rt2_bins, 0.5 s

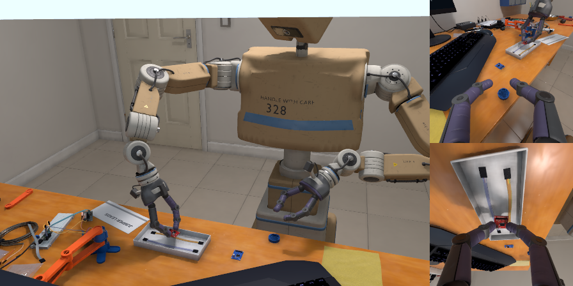R 521 -272 48, 7 39 -92, -98 19 0, 17, tips 0 -18 146, 0 16 146. L 409 20 86, 64 -64 -42, -71 -71 0, 30, tips 0 23 146, 0 -23 147. Camera 1277 152 672, -86 -32 -40, -34 94 -4

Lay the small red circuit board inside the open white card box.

0 128 127 114 128 128 128 251 128 128 128 128 128 128 128 128 128 128 128 128 194 128 128 128 128 128 128
